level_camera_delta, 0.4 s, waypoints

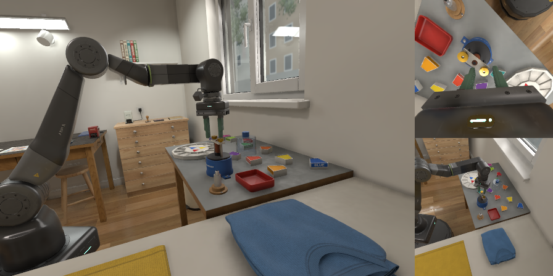R 14 143 717, -1 100 0, -90 -1 44, 40. Camera 280, -2 21 98, 100 8 0

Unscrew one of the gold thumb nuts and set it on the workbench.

R500500500500500500460
